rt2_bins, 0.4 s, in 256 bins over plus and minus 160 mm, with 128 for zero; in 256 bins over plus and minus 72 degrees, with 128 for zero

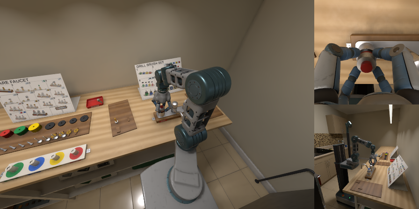R 488 -27 112, 0 0 -100, -70 -72 0, 46, tips 0 -32 157, 31 0 158, 0 33 157, -33 0 157. Base. Head -16 47. Camera 17 141 683, 65 -19 -73, -28 -96 0

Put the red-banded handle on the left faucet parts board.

0 128 128 128 128 128 128 218 128 130 128 123 128 126 128 122 127 132 128 127 128 128 128 128 128
